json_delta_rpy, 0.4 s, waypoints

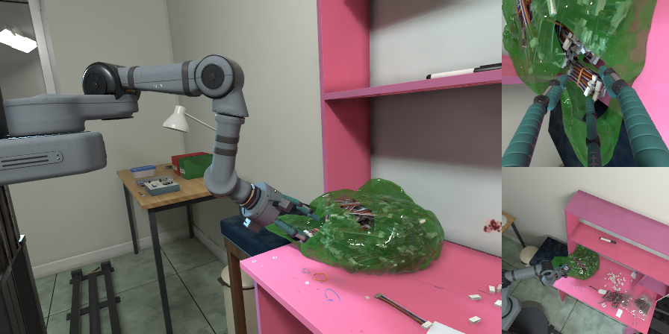R 622 -156 37, 78 -10 -61, -41 -82 -40, 66. Camera 124 -764 371, 47 86 -18, 87 -49 -8

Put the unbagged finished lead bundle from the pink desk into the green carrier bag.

{"arm": {"position": {"x": -15.6, "y": 2.0, "z": 12.7}, "rotation": {"roll": 0.0, "pitch": 0.1, "yaw": 0.0}, "grip": 0.52}}
